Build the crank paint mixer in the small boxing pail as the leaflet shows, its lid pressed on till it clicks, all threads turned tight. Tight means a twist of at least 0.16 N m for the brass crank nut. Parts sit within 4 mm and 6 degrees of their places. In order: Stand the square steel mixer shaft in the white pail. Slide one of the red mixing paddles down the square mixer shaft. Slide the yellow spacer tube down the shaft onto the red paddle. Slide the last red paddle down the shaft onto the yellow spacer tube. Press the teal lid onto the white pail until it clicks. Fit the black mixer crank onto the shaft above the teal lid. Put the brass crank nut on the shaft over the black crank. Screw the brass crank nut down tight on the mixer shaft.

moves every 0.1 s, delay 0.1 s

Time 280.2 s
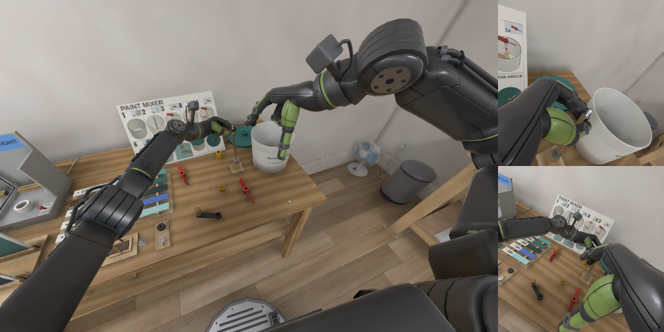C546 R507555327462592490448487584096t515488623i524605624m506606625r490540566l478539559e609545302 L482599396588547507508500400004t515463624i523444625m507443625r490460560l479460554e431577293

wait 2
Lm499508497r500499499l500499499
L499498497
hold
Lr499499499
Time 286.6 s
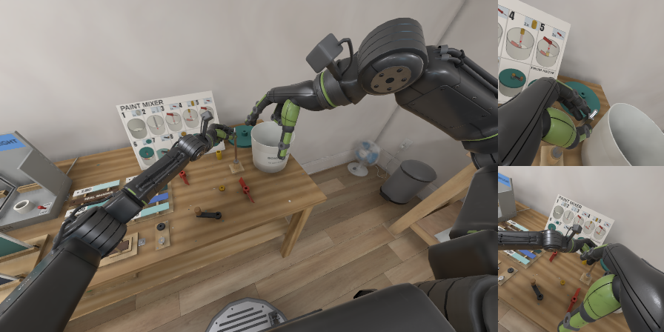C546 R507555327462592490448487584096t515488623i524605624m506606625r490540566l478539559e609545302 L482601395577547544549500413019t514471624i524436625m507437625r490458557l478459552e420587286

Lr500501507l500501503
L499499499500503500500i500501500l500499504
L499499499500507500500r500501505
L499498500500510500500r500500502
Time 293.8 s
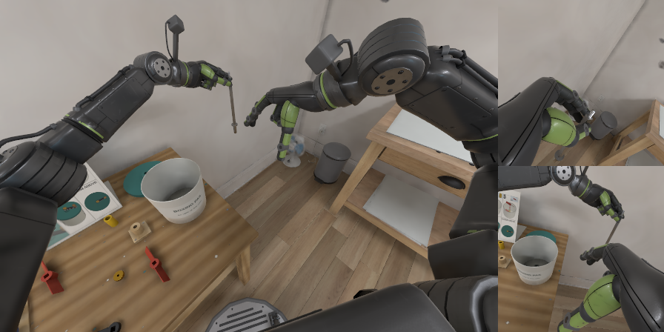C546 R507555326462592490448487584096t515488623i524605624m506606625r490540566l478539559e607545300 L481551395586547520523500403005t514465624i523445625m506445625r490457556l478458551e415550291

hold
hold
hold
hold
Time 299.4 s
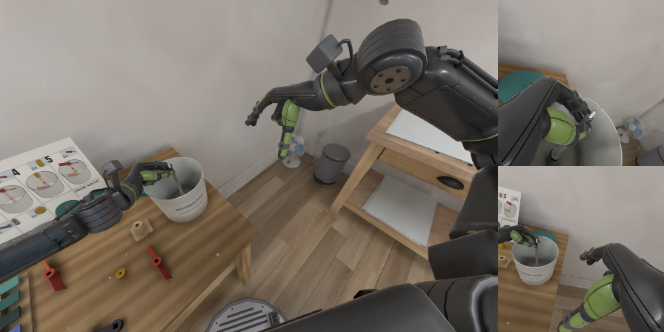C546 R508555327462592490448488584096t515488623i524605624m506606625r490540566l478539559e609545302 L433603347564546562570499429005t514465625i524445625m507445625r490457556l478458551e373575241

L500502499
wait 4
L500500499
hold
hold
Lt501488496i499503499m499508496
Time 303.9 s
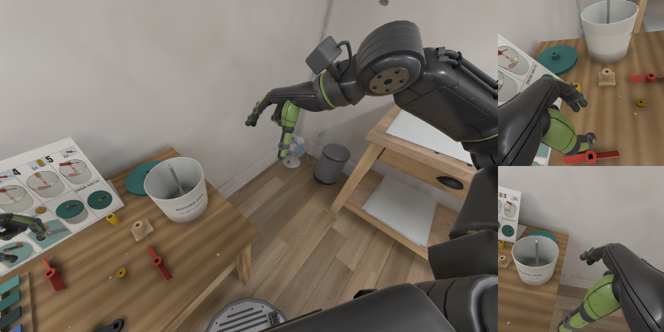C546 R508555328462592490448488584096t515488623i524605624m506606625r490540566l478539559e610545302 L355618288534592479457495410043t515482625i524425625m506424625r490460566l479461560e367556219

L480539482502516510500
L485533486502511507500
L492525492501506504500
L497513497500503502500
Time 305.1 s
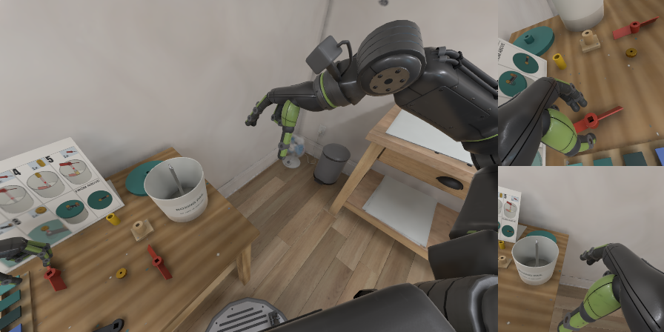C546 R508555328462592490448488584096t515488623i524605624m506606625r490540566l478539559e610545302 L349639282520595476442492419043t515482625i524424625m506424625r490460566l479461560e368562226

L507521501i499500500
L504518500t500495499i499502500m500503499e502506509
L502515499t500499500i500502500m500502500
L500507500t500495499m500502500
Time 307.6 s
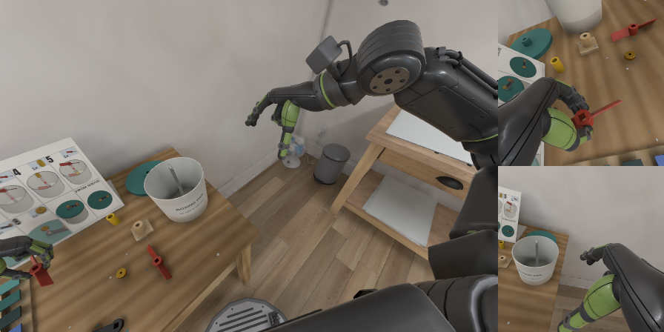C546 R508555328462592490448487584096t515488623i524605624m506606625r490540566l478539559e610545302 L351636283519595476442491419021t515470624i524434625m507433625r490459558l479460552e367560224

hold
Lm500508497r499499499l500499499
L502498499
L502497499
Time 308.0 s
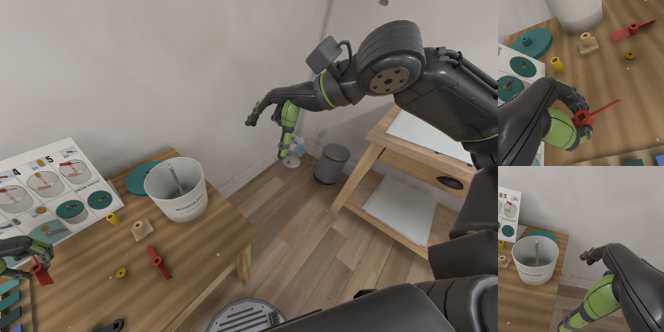C546 R508555328462592490448488584096t515488623i524605624m506606625r490540566l478539559e610545302 L351636283520595476442492419021t515469624i524434625m506433625r490458557l478459551e367560224

hold
hold
hold
L501483500500497500500
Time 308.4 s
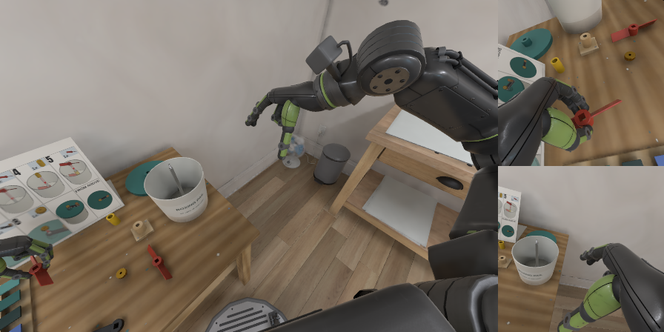C546 R508555328462592490448488584096t515488623i524605624m506606625r490540566l478539559e610545302 L351636283520595476442491419021t515470624i524434625m506433625r490458556l478459551e367560223

L501466500501493500500
L501454499501489500500
L501449498501487500500
L501446499501487500500
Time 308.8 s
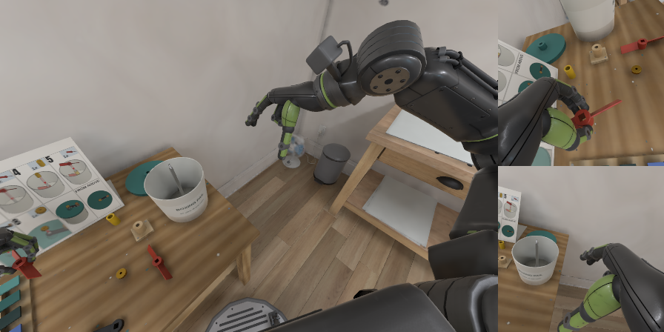C546 R508555328462592490448488584096t515488623i524605624m506606625r490540566l478539559e610545302 L351618283522595480454492411021t515470624i524434625m506433625r490458556l478459551e367555213

L501446499500487500500
L503446501500487500500
L506447503500486499500
L515453510501484499500
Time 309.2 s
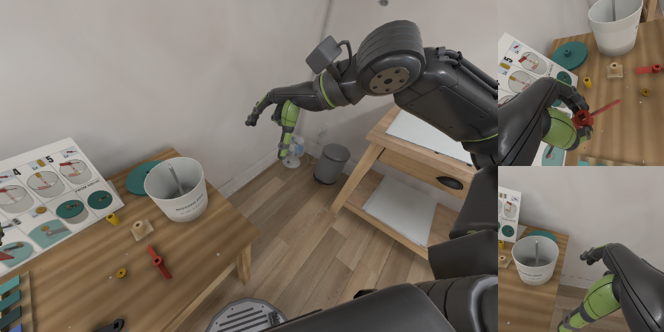C546 R508555328462592490448488584096t515488623i524605624m506606625r490540566l478539559e610545303 L351598283525596485471493405021t515470624i524434625m506433625r490458556l478459551e368552206

L526461518501483500500
L535474525500484500500
L540487529500485500500
L543495532501486500500
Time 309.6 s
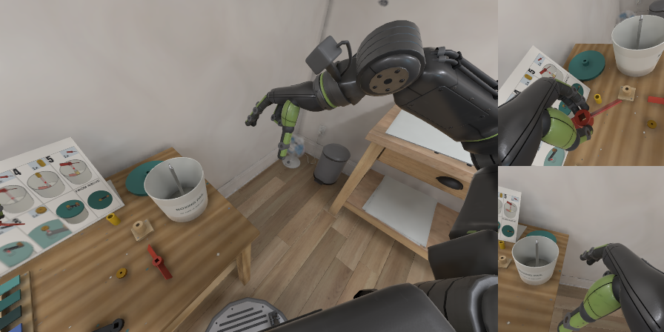C546 R508555328462592490448488584096t515488623i524605624m506606625r490540566l478539559e610545303 L365583294528596493498493400021t515470624i524434625m506433625r490458556l478459551e368551203

L543498532501487500500
L543498531500487500500
Re500500499 L543498530500487500500e497496523
L543499530501487500500e498495528
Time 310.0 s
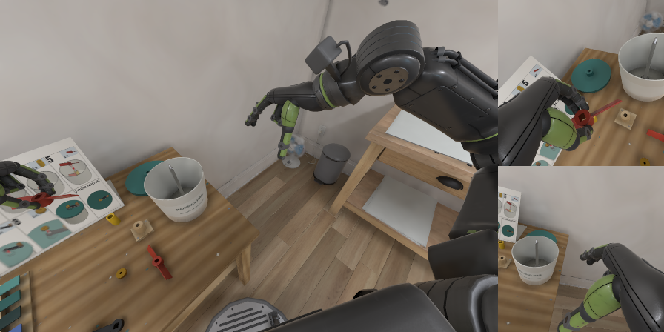C546 R508555328462592490448488584096t515488623i524605624m506606625r490540566l478539559e610546302 L384584309528596498517493402021t515470624i524434625m506433625r490458556l478459551e367551211

L543498531501487500500e499494534
L543499531500486500500e500495540
L543498531500486500500e503493545
L543499531501487499500e507492548
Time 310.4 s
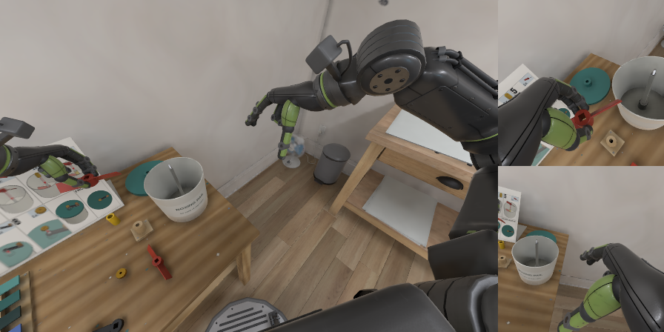C546 R508555328462592490448488584096t515488623i524605624m506606625r490540566l478539559e609545302 L402583323527596505537494407021t515470624i524434625m506433625r490458556l478459551e367548229

L543499531501487500500
L543499530500487500500t502486496i498507499m500509497r500499500
L543499530500487500500
L541501529500486500500
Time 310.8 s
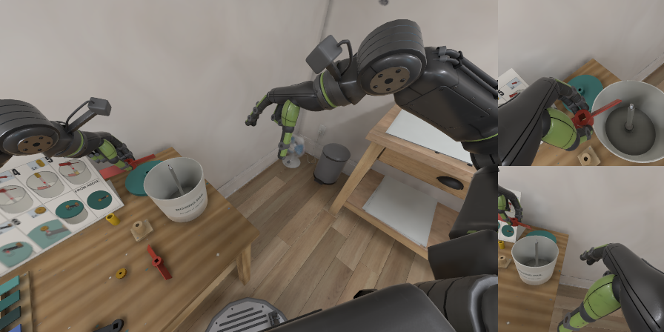C546 R508555327462592490448488584096t515488623i524605624m506606625r490540566l478539559e609545302 L420583338525596510554495416021t516470624i524434625m506433625r490457556l478459551e374544252

L536505526501487500500e527495547
L522513515501490500500e518498528
L508519504500494500500e508504512
L500513498500497500500e502506504
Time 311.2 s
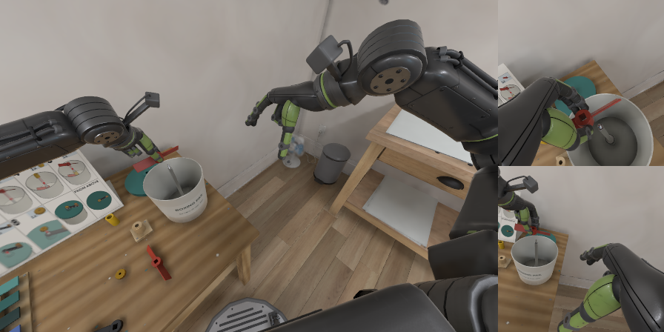C546 R508555327462592490448488584096t515488623i524605624m506606625r490540566l478539559e609545302 L430587345523596514566495425021t517470624i523434626m507434625r490457556l478459551e380543264

Le500503501
hold
hold
hold
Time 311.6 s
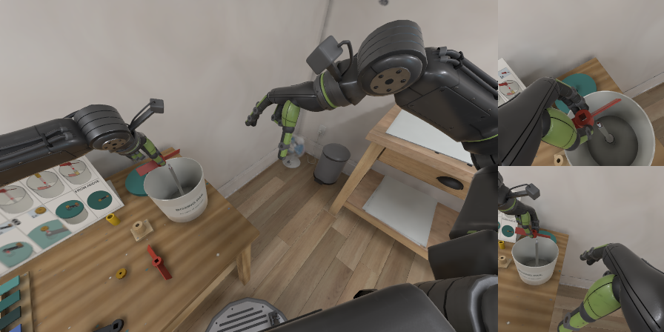C546 R508555327462592490448487584096t515488623i524605624m506606625r490540566l478539559e609545302 L430590345523596515567495426021t517470624i523434626m507434625r490457556l478459551e381545265

L500499499
L499499499
L498500499
Lt499485496i499507498
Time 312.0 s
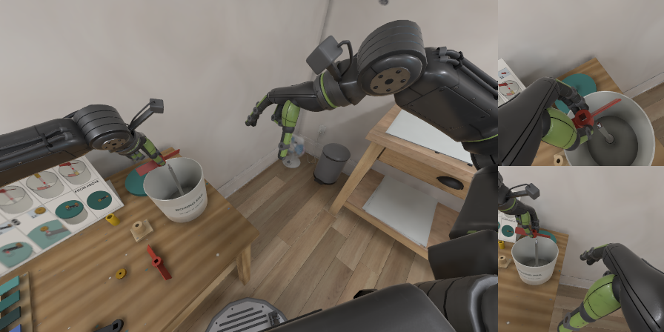C546 R508555327462592490448488584096t515488623i524605624m506606625r490540566l478539559e609545302 L430590345523596514567495426021t517470624i523434626m507434625r490457556l478459551e381545265

hold
hold
L501498499501500500500
L504499499502501500500
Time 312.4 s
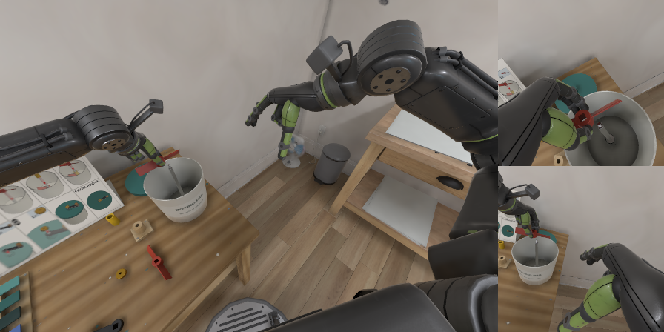C546 R508555327462592490448488584096t515488623i524605624m506606625r490540566l478539559e609545302 L430590346523596515567496426021t515470624i523434625m507434625r490457556l478459551e381545265

L505499499502502501500
L506499499502503501500
L506499500502503500500
L505500500502502500500
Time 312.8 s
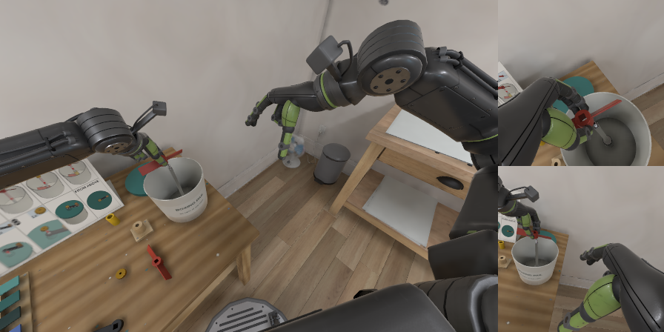C546 R508555327462592490448487584096t515488623i524605624m506606625r490540566l478539559e609545302 L432590346523596517565498424021t515470624i523434625m507434625r490457556l478459551e381545265

L505500499502502500500
L505501499502502501500
L504501500501502501500
L503503499
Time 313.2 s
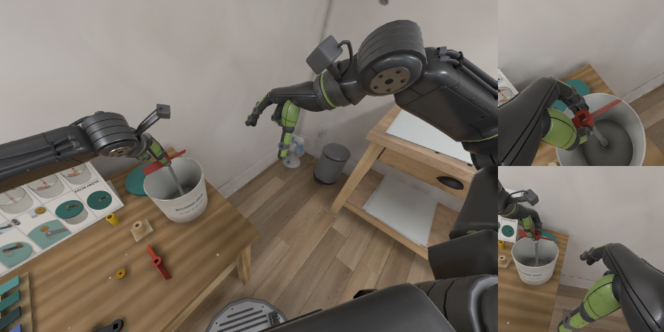C546 R508555327462592490448487584096t515488623i524605624m506606625r490540566l478539559e609545302 L434591346522596519562501422021t515470624i523434625m507434625r490457556l478459551e382546266

L501504499
L500504498501500500500
L499504499
L499505499
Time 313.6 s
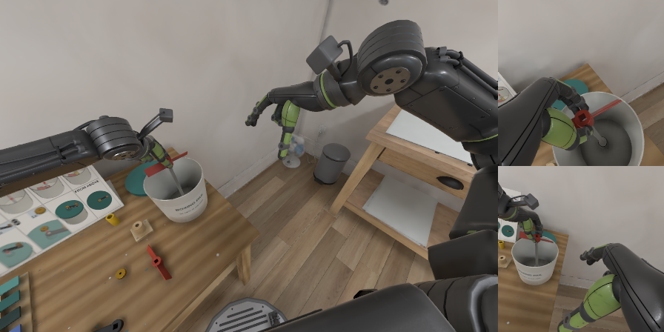C546 R508555327462592490448488584096t515488623i524605624m506606625r490540566l478539559e609545302 L435593346522596519562501421021t515470624i523434625m507434625r490457556l478459551e382547266

L500505499
L500504499
L500504499
L500504498
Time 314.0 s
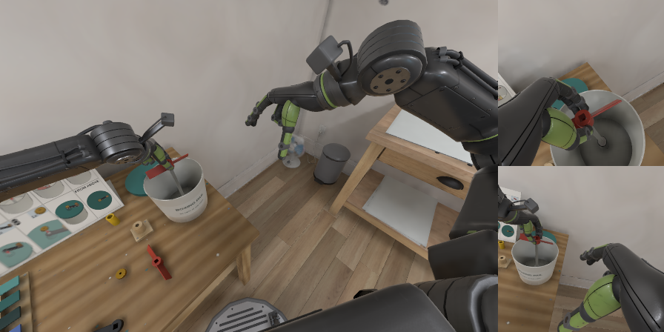C546 R508555327462592490448488584096t515488623i524605624m506606625r490540566l478539559e609545302 L435595347522596519562501421021t515470624i523434625m507434625r490457556l478459551e382548266

L500504498
L499505499
L499504499
hold
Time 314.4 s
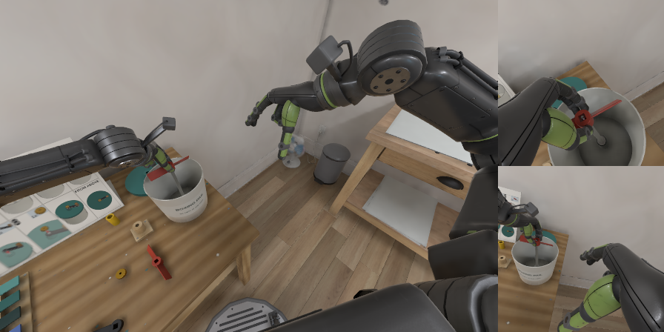C546 R508555327462592490448487584096t515488623i524605624m506606625r490540566l478539559e609545302 L435598346522596519562501421021t515470624i523434625m507434625r490457556l478459551e382550266

hold
hold
L500514499
L500531499e501512502
L500541499
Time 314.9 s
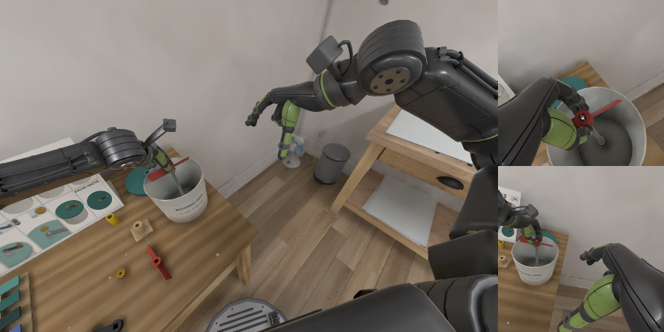C546 R508555327462592490448487584096t515488623i524605624m506606625r490540566l478539559e609545302 L435601347522596519562501421021t515470624i523434625m507434625r490457556l478459551e382551267

L500544498
L500546498
L500546499e506523503
L500539499e506518503
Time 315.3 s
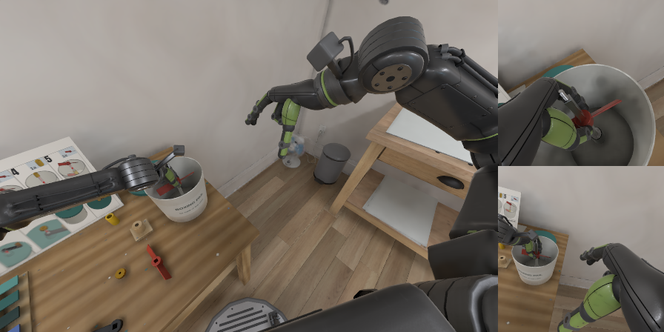C546 R508554327462592490448487584096t515488623i524605624m506606625r490540566l478539559e609545302 L435620346522596519562501421021t515470624i523434625m507434625r490457556l478459551e383560267

L500531498e505515502
L500523498
L500515499
L500513498t501485495m499507497
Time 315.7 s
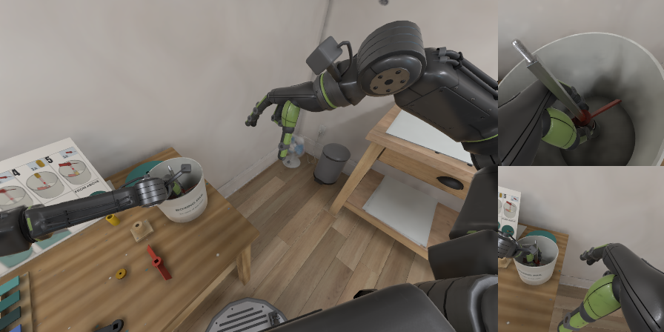C546 R508555327462592490448487584096t515488623i524605624m506606625r490540566l478539559e609546302 L435634347522596518562501421021t515470624i523434625m507434625r490457556l478459551e385568269

hold
hold
hold
L500499499500500500500
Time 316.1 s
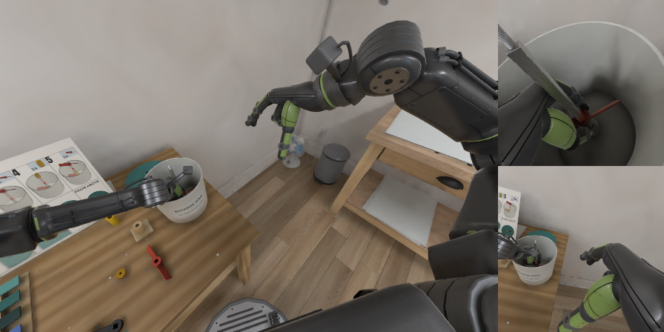C546 R508555328462592490448487584096t515488623i524605624m506606625r490540566l478539559e609546302 L435637347522596517562499421021t515470624i523434625m506434625r490457556l478459551e385568269

hold
hold
hold
Lt501487496i500506498m500506498
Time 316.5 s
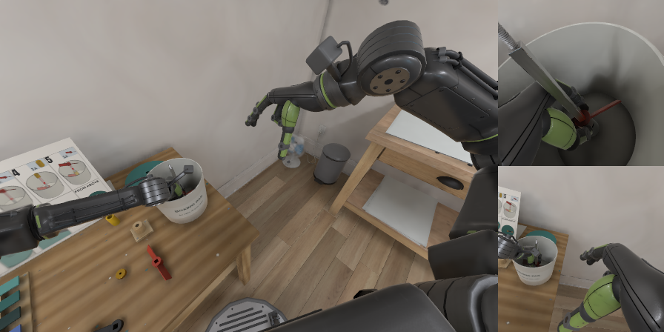C546 R508555327462592490448488584096t515488623i524605624m506606625r490540566l478539559e609545302 L435637346522596515562498421021t515470624i523434625m505434625r490457556l478459551e386568269

L499498499t500495498i500502499m500503499
Lt500501500i500499500m500499500
Lt500502500i499497500m500497500
Lt500504500i500495500m500495500
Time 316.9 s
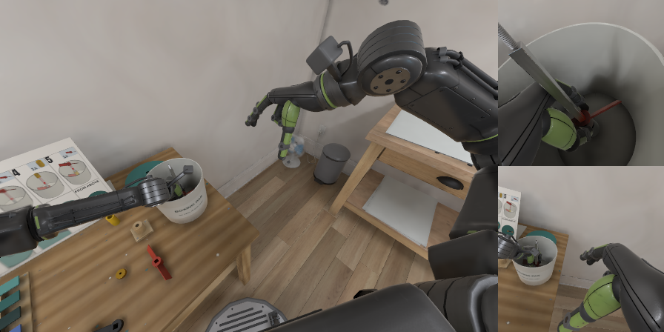C546 R508555327462592490448487584096t515488623i524605624m506606625r490540566l478539559e609545302 L435637346522596515562499421023t515472624i524434625m505433625r490457556l478459551e386568269

Lt500507500i500494500m500494500r500502503l500500502
Lm501497500r500503504l500501503
Lr500502506l501502506
L500499499r500500504
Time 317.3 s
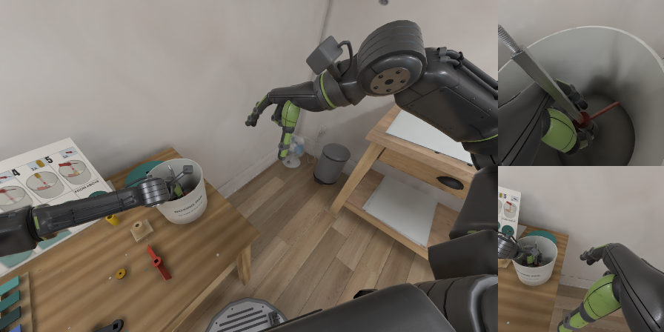C546 R508555327462592490448487584096t515488623i524605624m506606625r490540566l478539559e609545302 L435637346522596516562499421035t515478624i523428625m506427625r490459558l478459553e386568269

L500488499503500499500r500500503l500500503
L499472499r500500502l500500502
L499458499502500500500r500500502l500500502
L500450499r500500502e495475499
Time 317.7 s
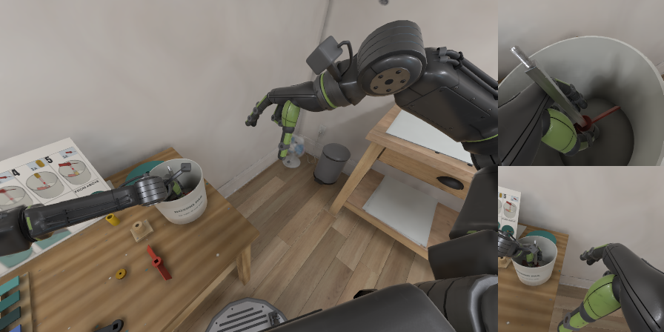C546 R508555327462592490448488584096t515488623i524605624m506606625r490540566l478539559e609545302 L435629346523596518562501421037t515479624i523427625m506428625r490460563l478460558e383564267

L496446498501499500500r500500502e494471497
L491447496501498500500i500499500m500499500l501500501e492472493
L479458490501495500500
L465469483501492501500t500501500
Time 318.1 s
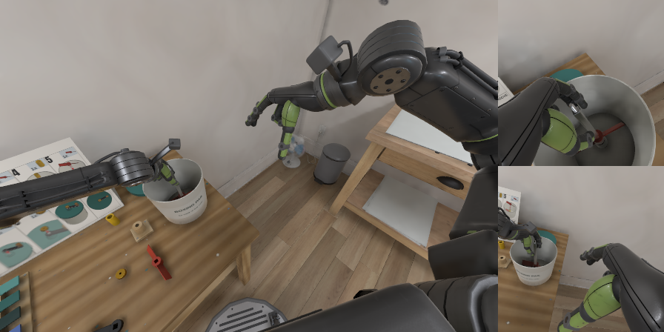C546 R508555327462592490448488584096t515488623i524605624m506606625r490540566l478539559e609545302 L432605345522595521564502423037t515479624i523427625m506427625r490460566l479461559e379552263

L456480479502490501500m500499500
L452488479502489501500t500502500i500499500m500499500
L450496479502488502500e484498465
L451501479502488502500m500499500e486500465
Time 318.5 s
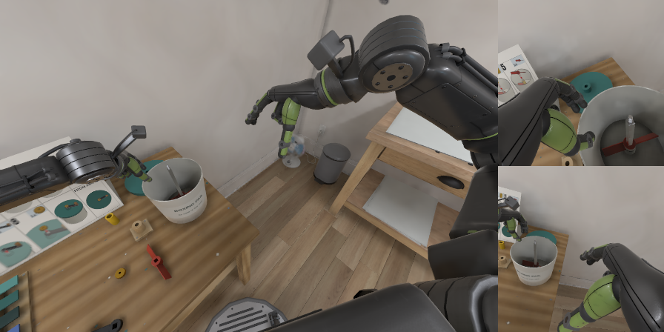C546 R508554327462592490448487584096t515488623i524605624m506606625r490540566l478539559e609545302 L415598338518595526574505433039t514480624i523426625m506426625r490460566l479461559e373550252

L455510479502488502500e489504468
L458521480502488502500e493507473
L464531483503488503500
L470539485502488503500i500499500
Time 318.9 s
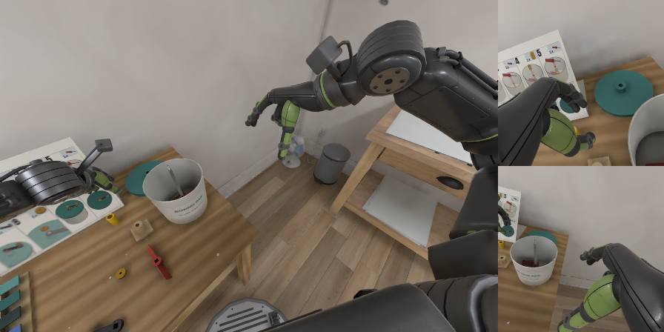C546 R508555328462592490448488584096t515488623i524605624m506606625r490540566l478539559e609545302 L392605329508594532586510449041t514481624i523426625m507425625r490460566l479461559e368554236

L473543487502488502500
L475542489502489502500
L483535491501492502500
L491526494501496501500
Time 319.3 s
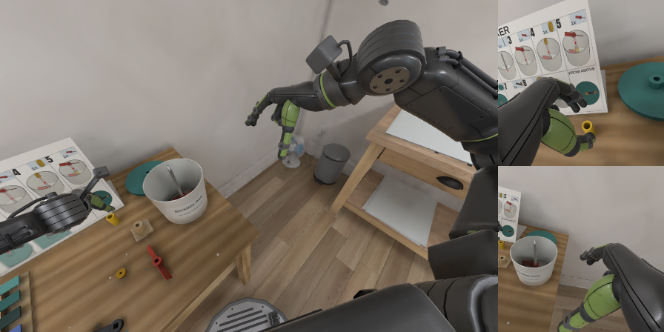C546 R508555328462592490448488584096t515488623i524605624m506606625r490540566l478539559e609545302 L380624324500594535593514465041t514481624i523425625m507425625r490460566l479461559e368560234

L496514497501498501500
L500504499
hold
hold
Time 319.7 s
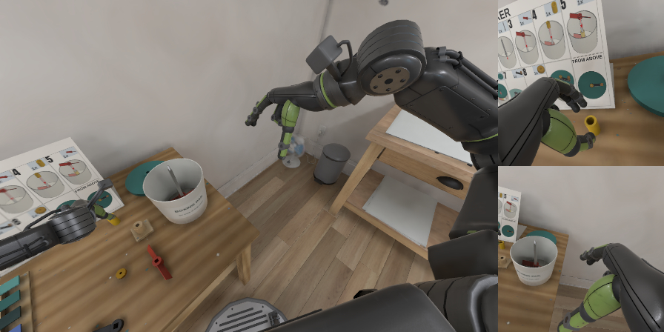C546 R508555328462592490448488584096t515488623i524605624m506606625r490540566l478539559e609545302 L378630323498593536593515468041t514481624i523425625m507425625r490460566l479461559e369562234

hold
hold
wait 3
L495508503e501500505
L489518507e503504510
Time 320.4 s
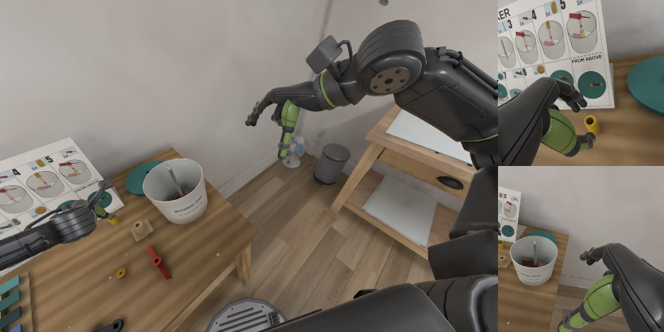C546 R508555328462592490448487584096t515488623i524605624m506606625r490540566l478539559e609545302 L378631324498593536593515468041t514481624i523425625m507425625r490460566l479461559e369562236

L489522507t501495500i500502500m500502500r500500499l500500499e503507509
L492522504499500500500t501498500i500503500r500500501l500501500
L497519501t501495500i500502500m500502500r500501500
L500515499t500501500i500499500m499500500r500500501l500500501
